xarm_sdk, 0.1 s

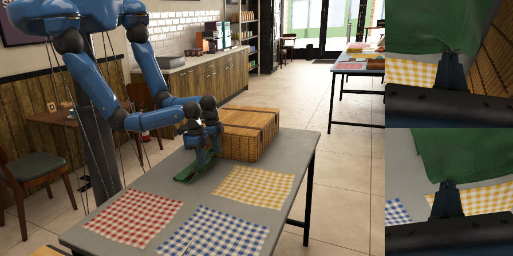R 566 -62 891, 14 0 -99, 0 100 0, 1. L 566 88 882, 15 1 -99, 0 100 1, 2. Base. Camera 1115 -1030 1451, -49 80 -34, 87 49 -7
right.set_servo_cartesian([565.7, -61.7, 891.3, -179.9, 8.2, 179.8])
right.set_gripper_position(10)
left.set_servo_cartesian([565.9, 88.0, 882.4, 179.6, 8.6, 179.8])
left.set_gripper_position(18)
base.move(0.0, 0.0, 0.0)

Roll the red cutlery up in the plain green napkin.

right.set_servo_cartesian([551.2, -61.5, 904.7, -179.8, 9.6, 179.8])
right.set_gripper_position(0)
left.set_servo_cartesian([553.6, 87.8, 894.6, 179.8, 10.1, 179.8])
left.set_gripper_position(31)
base.move(0.0, -0.2, 0.0)
